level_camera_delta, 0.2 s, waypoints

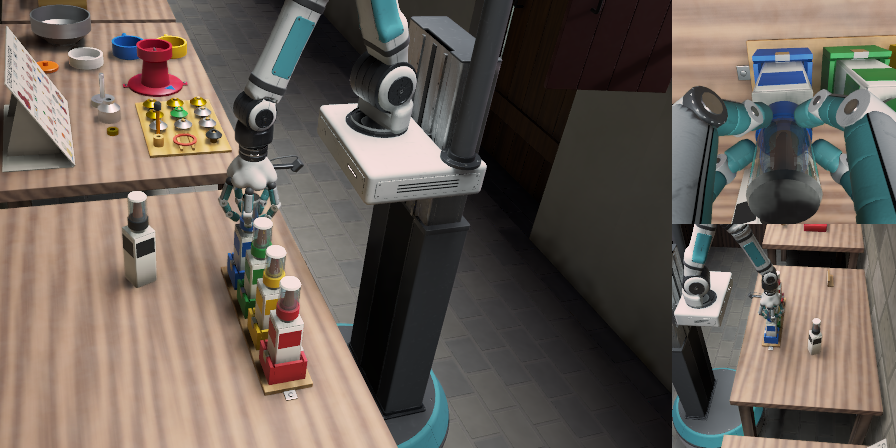R -87 903 1322, 0 100 0, -59 0 -81, 41, tips 0 -27 145, 25 -9 145, 18 23 145, -18 23 145, -28 -10 145. Base. Camera 1093, 6 56 82, 99 -11 0

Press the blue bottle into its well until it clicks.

R500507500500499500501t500500500i500500500m499500500r501499500l501500500 B500500500
